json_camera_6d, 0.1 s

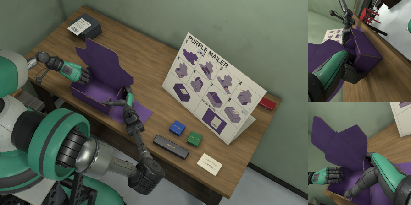R -186 -42 1498, -83 -36 42, 54 -70 47, 96, tips 26 -22 118, 21 116 118, 4 114 122, -12 114 117, -28 107 101. L -339 -104 1568, 31 17 93, -83 -43 36, 18, tips 15 -31 124, 21 -64 125, 4 -64 125, -12 -60 121, -27 -62 109. Base. Camera 2103, 0 -54 -84
{"right": {"position": [-0.186, -0.042, 1.498], "rotation": [-0.128, -0.622, -0.772, 0.538, -0.697, 0.473], "gripper": 0.096, "thumb": [0.026, -0.022, 0.118], "index": [0.021, 0.116, 0.118], "middle": [0.004, 0.114, 0.122], "ring": [-0.012, 0.114, 0.117], "little": [-0.028, 0.107, 0.101]}, "left": {"position": [-0.339, -0.104, 1.568], "rotation": [-0.462, 0.887, -0.010, -0.831, -0.428, 0.356], "gripper": 0.018, "thumb": [0.015, -0.031, 0.124], "index": [0.021, -0.064, 0.125], "middle": [0.004, -0.064, 0.125], "ring": [-0.012, -0.060, 0.121], "little": [-0.027, -0.062, 0.109]}, "base": [0.000, 0.000, 0.000]}

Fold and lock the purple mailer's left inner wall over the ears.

{"right": {"position": [-0.187, -0.040, 1.502], "rotation": [-0.140, -0.612, -0.778, 0.537, -0.707, 0.460], "gripper": 0.096, "thumb": [0.015, -0.019, 0.120], "index": [0.021, 0.114, 0.119], "middle": [0.004, 0.113, 0.121], "ring": [-0.012, 0.114, 0.117], "little": [-0.028, 0.107, 0.101]}, "left": {"position": [-0.339, -0.106, 1.570], "rotation": [-0.468, 0.884, 0.000, -0.826, -0.437, 0.355], "gripper": 0.007, "thumb": [0.016, -0.040, 0.121], "index": [0.021, -0.057, 0.124], "middle": [0.004, -0.062, 0.124], "ring": [-0.012, -0.060, 0.121], "little": [-0.027, -0.061, 0.109]}, "base": [0.000, 0.000, 0.001]}
